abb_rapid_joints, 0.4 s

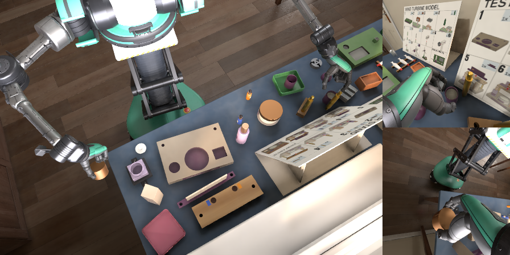R joints 107 55 -100 86 106 -88 -130, 541 -296 116, 46 -7 -89, -82 36 -45, 51, tips 15 13 124, 24 79 125, 7 80 125, -10 43 56, -22 41 51. L joints 58 96 -70 79 80 -24 69, 501 672 79, 47 -25 -85, -47 -88 0, 37, tips 15 -11 124, 15 -82 126, 7 -44 74, -10 -40 66, -22 -39 59. Torso joints 218. Base. Camera 902 -12 1026, -40 8 -91, 30 95 -5
T_ROB_R: MoveAbsJ [106.7,55.3,-100.0,86.0,106.2,-88.5,-130.2], vmax, fine, tool0;
T_ROB_R: g_MoveTo 51.1;
T_ROB_R: Set_thumb [15.2,13.3,124.3];
T_ROB_R: Set_index [24.2,78.6,125.4];
T_ROB_R: Set_middle [6.6,80.3,125.1];
T_ROB_R: Set_ring [-9.6,42.8,56.0];
T_ROB_R: Set_little [-21.6,41.4,51.4];
T_ROB_L: MoveAbsJ [58.2,95.6,-70.0,79.2,79.8,-24.3,69.4], vmax, fine, tool0;
T_ROB_L: g_MoveTo 36.9;
T_ROB_L: Set_thumb [14.8,-11.0,124.4];
T_ROB_L: Set_index [14.5,-82.1,125.5];
T_ROB_L: Set_middle [6.5,-43.8,74.2];
T_ROB_L: Set_ring [-9.9,-40.1,66.1];
T_ROB_L: Set_little [-21.6,-39.0,59.5];
Set_torso [217.6];
Set_base [0.0,0.0,0.0];

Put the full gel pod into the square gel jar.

T_ROB_R: MoveAbsJ [106.8,55.5,-100.0,86.1,106.2,-88.5,-130.1], vmax, fine, tool0;
T_ROB_R: g_MoveTo 36.0;
T_ROB_R: Set_thumb [16.8,34.4,121.2];
T_ROB_R: Set_index [22.8,69.3,124.2];
T_ROB_R: Set_middle [6.8,69.3,122.5];
T_ROB_R: Set_ring [-9.7,43.1,55.8];
T_ROB_R: Set_little [-20.9,40.5,52.1];
T_ROB_L: MoveAbsJ [56.5,91.3,-71.0,75.4,77.2,-21.4,71.5], vmax, fine, tool0;
T_ROB_L: Set_thumb [14.9,-10.8,124.4];
T_ROB_L: Set_index [14.5,-81.4,125.5];
T_ROB_L: Set_middle [6.6,-43.5,73.8];
T_ROB_L: Set_little [-20.9,-39.1,59.1];
Set_base [0.1,-0.1,0.0];
